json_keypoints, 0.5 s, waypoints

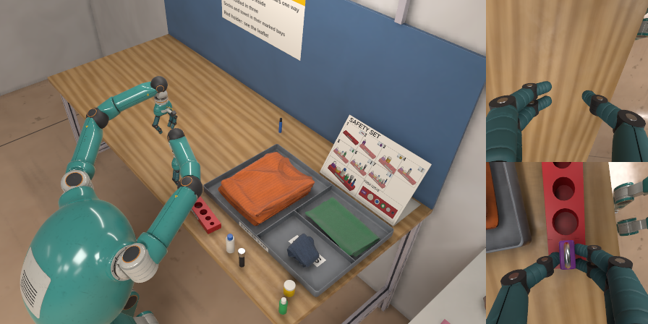R 503 102 65, -5 -24 -97, -99 14 2, 15, tips 0 -16 145, 12 16 146, -12 17 147. L 580 364 181, 0 0 -100, -99 -11 0, 42, tips 0 30 146, 12 -29 147, -12 -29 147. Base. Camera -203 -1139 1488, 47 57 -68, 77 -64 -1
{"right": {"points": [508.8, 130.4, 181.5, 519.9, 99.0, 64.9, 485.2, 104.0, 65.5], "thumb": [0.0, -15.7, 145.1], "index": [11.5, 16.3, 146.4], "middle": [-11.5, 16.5, 146.8]}, "left": {"points": [580.7, 363.6, 300.7, 549.5, 360.9, 180.9, 610.9, 367.4, 180.6], "thumb": [0.0, 29.8, 145.7], "index": [11.5, -29.1, 146.5], "middle": [-11.5, -29.1, 146.7]}, "base": [0.0, 0.0, 0.000]}

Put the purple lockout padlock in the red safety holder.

{"right": {"points": [511.3, 138.9, 177.6, 513.7, 101.2, 63.3, 493.6, 104.2, 63.7], "thumb": [0.0, -4.1, 140.7], "index": [11.5, 5.5, 142.4], "middle": [-11.5, 7.5, 143.5]}, "left": {"points": [580.7, 363.6, 300.5, 549.5, 360.9, 180.7, 610.9, 367.4, 180.4], "thumb": [0.0, 29.3, 145.6], "index": [11.5, -28.7, 146.5], "middle": [-11.5, -29.3, 146.7]}, "base": [0.0, 0.1, 0.000]}
